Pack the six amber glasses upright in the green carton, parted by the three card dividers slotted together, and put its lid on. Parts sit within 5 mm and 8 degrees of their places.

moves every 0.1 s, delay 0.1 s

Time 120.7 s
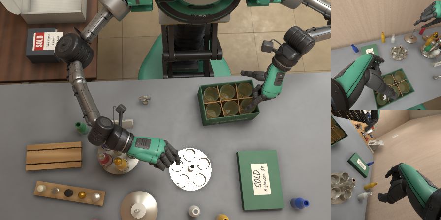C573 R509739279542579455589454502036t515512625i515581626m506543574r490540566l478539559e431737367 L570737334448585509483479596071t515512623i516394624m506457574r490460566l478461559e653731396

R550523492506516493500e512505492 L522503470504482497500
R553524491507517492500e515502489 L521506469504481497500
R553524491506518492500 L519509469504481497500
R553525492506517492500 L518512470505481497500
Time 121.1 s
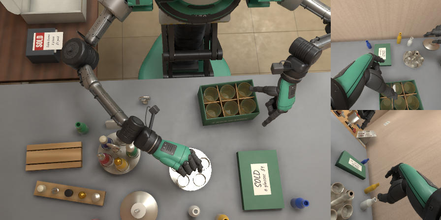C573 R529748275539579454582447478036t515512625i515581626m506543574r490540566l478539559e437738363 L579738321451587501458475587071t515512623i516394624m506457574r490460566l478461559e650731390

R553526492506517492500 L517514470504481497500
R553527492506517492500 L515517470504482497500
R551529492506517492500 L514519471504482497500
R549531492506518493500 L514520471504481497500
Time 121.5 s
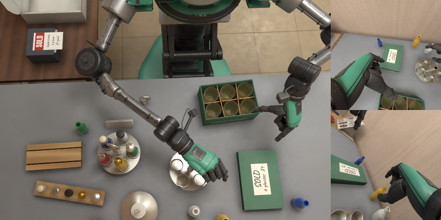C573 R550759272537580452568442455036t515512625i515581626m506543574r490540566l478539559e453747358 L586744309454589494436472571071t515512623i516394624m506457574r490460566l478461559e645732384

R544534492506518493500 L512522472504481497500e486501484
R538534493505516493500 L511524473504481497500
R527529495504513495500 L510525473504481497500
R517522497503509497500 L509526474504481497500
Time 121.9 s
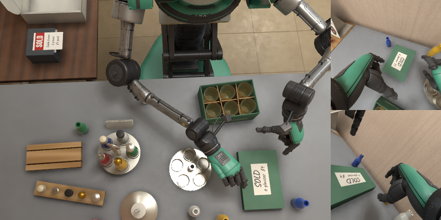C573 R567772270534581451550441437036t515512625i515581626m506543574r490540566l478539559e474761361 L592754297460591488418471550071t515512623i516394624m506457574r490460566l478461559e639733377

R507512498 L507527475504482497500
R502505499500502499500 L506528476504482497500
R500499500 L505530477504481497500
L505531478504481497500
